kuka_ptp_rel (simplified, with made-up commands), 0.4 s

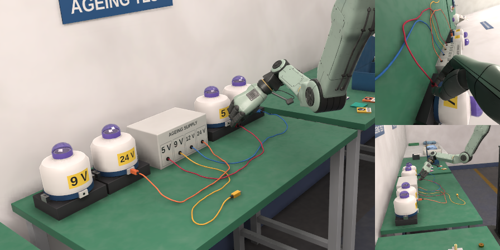R joints 38 24 72 51 -87 -134, 651 -220 862, 63 -6 -77, 9 100 0, 1, tips 19 42 149, 22 70 150, 8 54 78, -13 51 70. Torso joints 697. Base. Camera -344 1058 1446, 66 -67 -34, -73 -68 -8

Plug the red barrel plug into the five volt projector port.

PTP_REL {A1 -0.67, A2 1.39, A3 -2.35, A4 -0.07, A5 1.10, A6 -0.31}
GRIP(0.0)
